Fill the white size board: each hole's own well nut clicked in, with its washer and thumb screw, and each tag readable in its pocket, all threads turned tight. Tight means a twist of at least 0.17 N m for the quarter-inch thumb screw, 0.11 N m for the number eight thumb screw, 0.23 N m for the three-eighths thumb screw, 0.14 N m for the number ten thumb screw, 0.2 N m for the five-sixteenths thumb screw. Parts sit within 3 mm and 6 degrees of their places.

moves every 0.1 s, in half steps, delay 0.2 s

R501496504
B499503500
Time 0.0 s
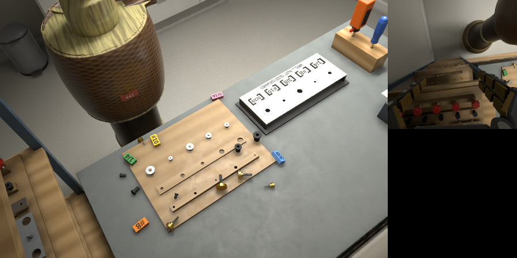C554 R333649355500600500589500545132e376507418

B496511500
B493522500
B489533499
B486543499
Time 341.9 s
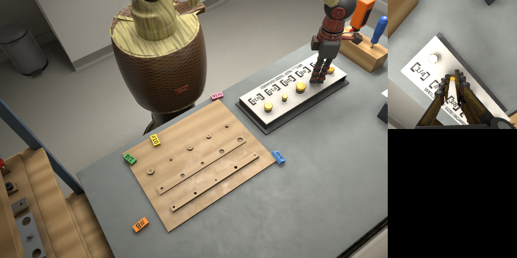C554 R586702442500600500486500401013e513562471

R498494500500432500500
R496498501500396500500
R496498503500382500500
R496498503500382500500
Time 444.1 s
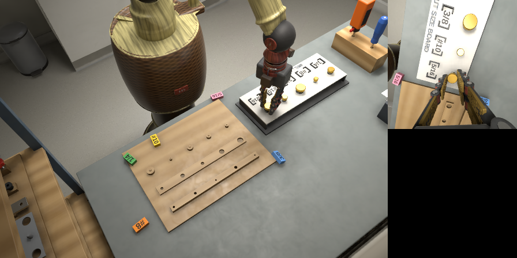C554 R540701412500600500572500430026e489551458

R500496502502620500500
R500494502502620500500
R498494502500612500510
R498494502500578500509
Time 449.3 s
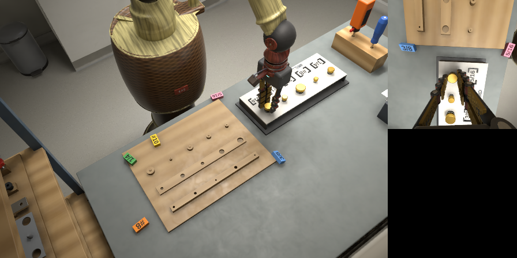C554 R540701412500600500447500585026e489551458

R498498502500620500500
R498498502500618500500
R498498502500618500500
R498498502500618500500
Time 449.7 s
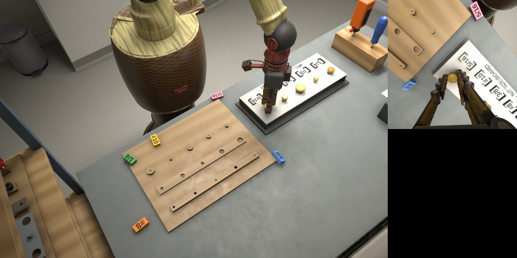C554 R540701412500600500527500596026e489552458

R498498502500618500500
R498498502500618500500
R498498502500620500500
R498496502500620500500
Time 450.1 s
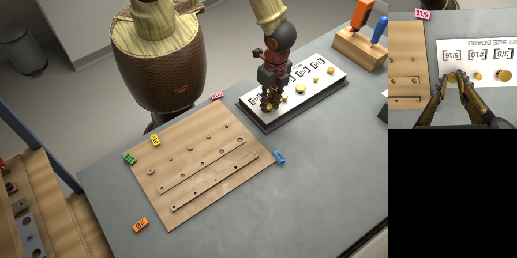C554 R540701412500600500589500546026e489552458

R498496502500618500500
R498496502500618500500
R500496502500618500500
R500496502500620500500
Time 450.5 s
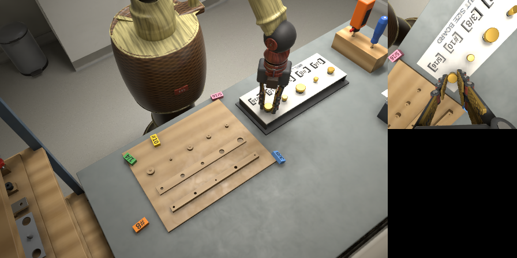C554 R540701412500600500594500466026e489552458

R500496502500618500500
R500496502500618500500
R500496502500618500500
R500496502500620500500
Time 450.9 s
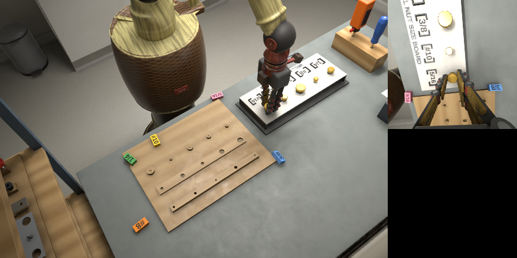C554 R540701413500600500539500408026e489552458

R500496502500612500510
R500496502500580500509
R498496502500542500500
hold
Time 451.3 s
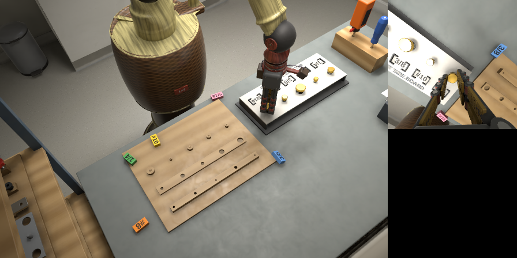C554 R540701413500600500462500408026e489552458

R498496500500496500500
R498496500500454500500
R496496501500412498500
R496496501500386498500
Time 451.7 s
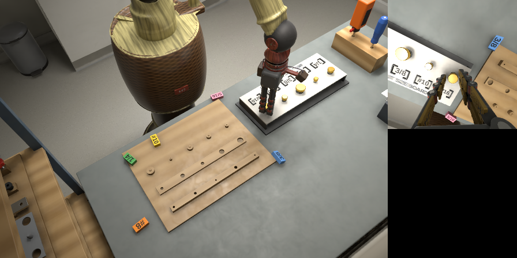C554 R540701413500600500455500411036e489552458

R496496501500382500500
R498496500500382500500
R498498500500382500500
R498498500500382500500
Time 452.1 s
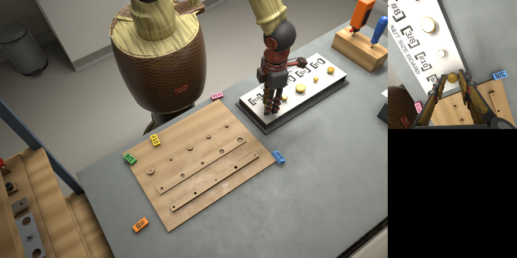C554 R540701413500600500530500405035e489551458

R496496501500382500500
R496496503502382500500
R496496501502382500500
R498498500500382498500
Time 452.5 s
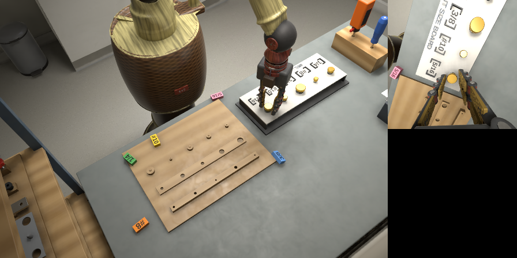C554 R540701413500600500590500457035e489552458

R498496500500382498500
R498496502500382500500
R498496500500380500500
R498498500500380498500
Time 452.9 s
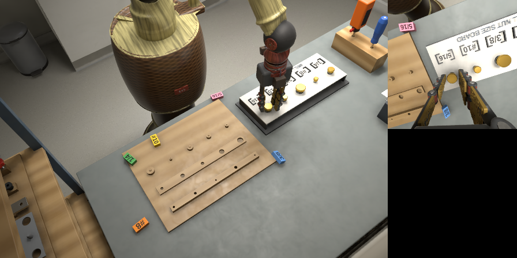C554 R540701413500600500593500537035e489552458

R496498501500382498500
R496496501500382500500
R496496501500382500500
R498496500500382500500
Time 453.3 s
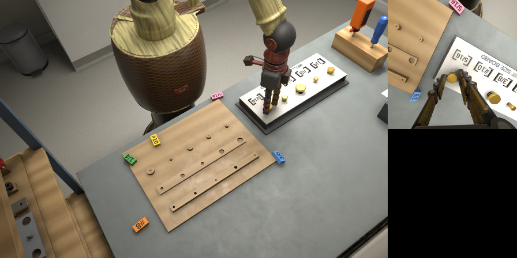C554 R540701413500600500535500594035e489552458

R498496502500382498500
R498496502500382498500
R496496501500382498500
R496498501500382500500
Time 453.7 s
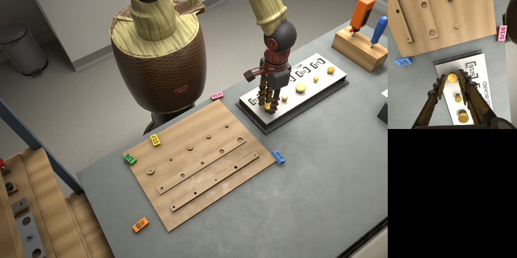C554 R540701413500600500455500589035e489552458

R498496500500382500500
R498498502500382500500
R498496500500382498500
R498496500500382498500
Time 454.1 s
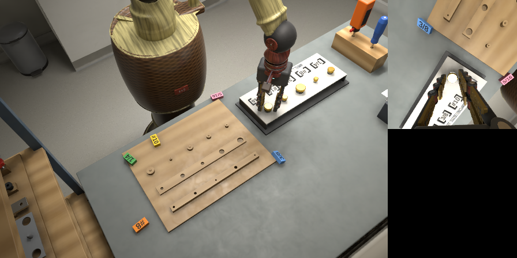C554 R540701413500600500404500528035e489552458

R498496500500388498465
R496496503500420500500
R496498503500458500500
R498498500500484500500
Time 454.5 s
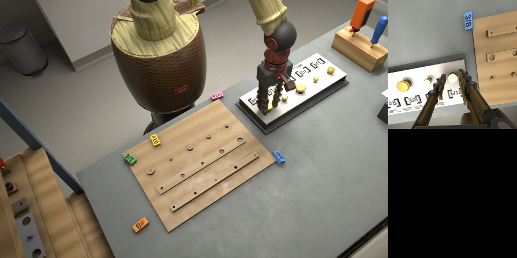C554 R540701413500600500413500451035e489552458

hold
R498498500
hold
hold
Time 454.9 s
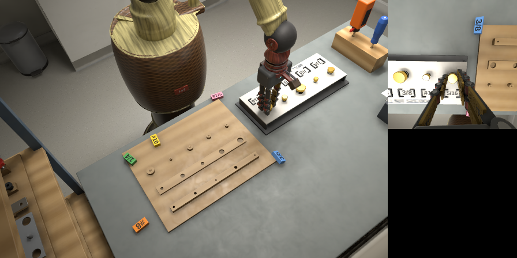C554 R540701412500600500419500441027e489552458

hold
hold
R498498502500546498500
R498498502500592500500
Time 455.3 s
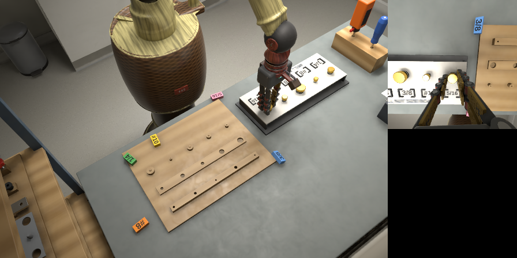C554 R540701412500600500419500441026e489552458

R498498502500618500500
R498498502500620500500
R498498502500620500500
R498498502500620500500
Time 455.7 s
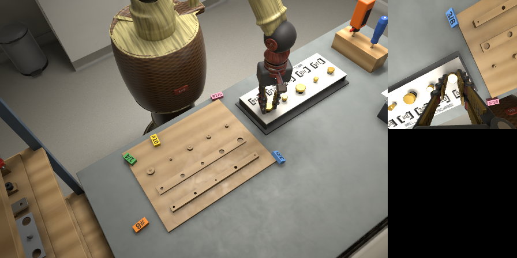C554 R540701412500600500400500497026e489552458

R498496502500620500500
R498496502500622500500
R498496502500620500500
R498496502500620500500
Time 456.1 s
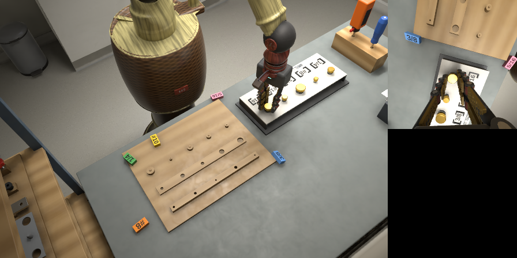C554 R540701412500600500430500572026e489552458

R498496502500620500500
R498496502500620500500
R498496502502620500500
R498496502502620500500
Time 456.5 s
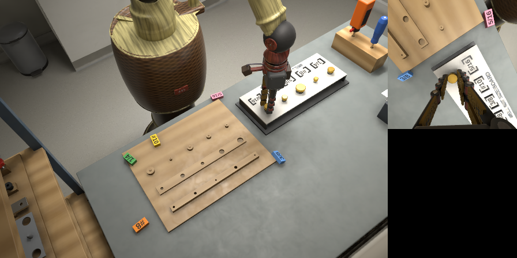C554 R540702412500600500506500600026e489552458

R500496502500620500500
R500496502500620500500
R500496502500620500500
R500496502500620500500
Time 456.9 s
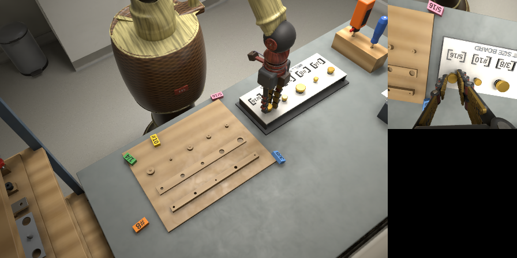C554 R540702412500600500577500564026e489552458

R500496502500620500500
R500496502500620500500
R500496502500620500500
R500496502500620500500
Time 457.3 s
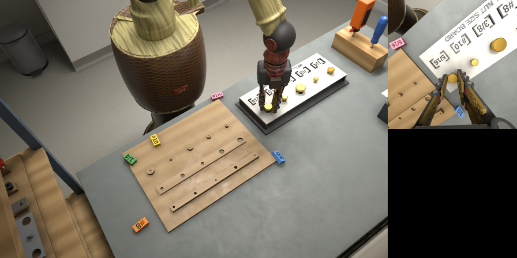C554 R540702413500600500599500486026e489552458

R500496502500620500500
R500496502500620500500
R498496500500620500500
R498496500500620500500
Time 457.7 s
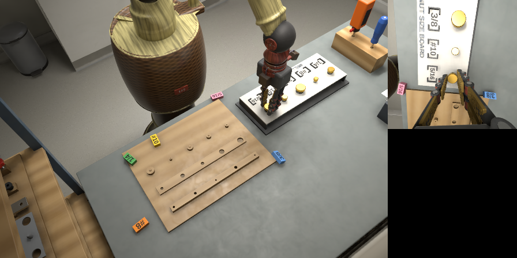C554 R540702413500600500557500418026e489552458

R498496500500620500500
R498496502500612500510
R498496502500580500509
R498494502500542500500
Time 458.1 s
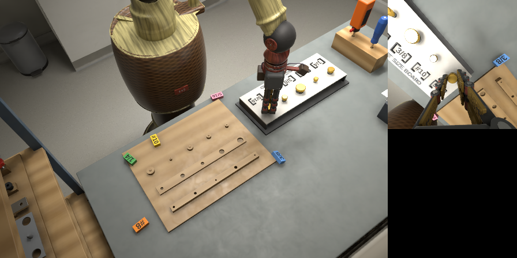C554 R540702413500600500478500403026e489552458

R498494502500516500500
R498494502500496500500
R498496500500454500500
R496498499502410500500
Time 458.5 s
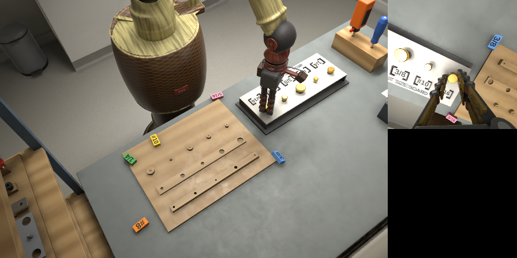C554 R540701413500600500451500413032e489552458

R496498499502386500500
R496498501500382498500
R498496502500382498500
R496496503500382500500
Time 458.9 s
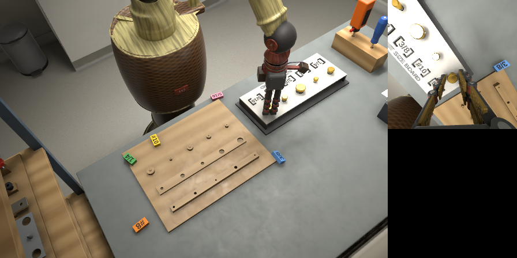C554 R540702412500600500510500400035e489552457

R498496500500382500500
R498498500500382500500
R498496500500382498500
R496496503500382498500
